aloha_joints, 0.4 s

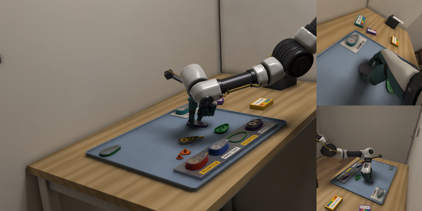R joints 29 22 52 -14 -104 144, 397 -545 22, 11 -23 -97, -90 -43 0, 22, tips 15 20 124, 15 70 126, 6 43 71, -10 40 63, -21 39 57. Torso joints 387. Base. Camera 1170 617 546, -45 -84 -31, -86 50 -8
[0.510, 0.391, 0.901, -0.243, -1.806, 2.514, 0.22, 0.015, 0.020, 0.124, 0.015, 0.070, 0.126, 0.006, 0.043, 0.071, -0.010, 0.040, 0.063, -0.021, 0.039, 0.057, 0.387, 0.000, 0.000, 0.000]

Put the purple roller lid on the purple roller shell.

[0.305, 0.416, 1.327, -0.246, -1.935, 2.342, 0.07, 0.015, 0.027, 0.124, 0.015, 0.064, 0.125, 0.006, 0.043, 0.068, -0.010, 0.041, 0.060, -0.021, 0.040, 0.054, 0.387, 0.000, 0.000, 0.000]
